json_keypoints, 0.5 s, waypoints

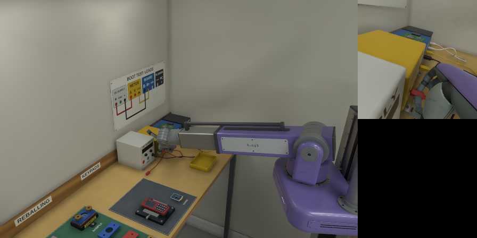R 658 -394 30, 39 -20 -90, -44 -90 1, 0, tips 17 38 103, 19 58 103, 7 32 70, -8 29 64, -17 31 57. Base. Camera 442 953 845, 8 -91 -41, -100 -9 0
{"arm": {"points": [611.4, -370.4, 138.0, 662.6, -385.3, 30.1, 653.8, -403.3, 30.3], "thumb": [16.7, 37.7, 103.4], "index": [19.0, 58.1, 102.9], "middle": [6.9, 32.4, 70.2], "ring": [-7.7, 29.1, 63.8], "little": [-17.1, 30.8, 56.5]}, "base": [0.0, 0.0, 0.000]}

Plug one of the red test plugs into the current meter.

{"arm": {"points": [621.8, -373.8, 135.7, 672.7, -388.7, 27.6, 663.7, -406.9, 27.8], "thumb": [22.1, 64.0, 79.5], "index": [26.1, 32.6, 77.8], "middle": [6.9, 32.5, 70.4], "ring": [-8.1, 28.8, 63.2], "little": [-16.2, 30.9, 56.8]}, "base": [0.2, 0.0, 0.000]}
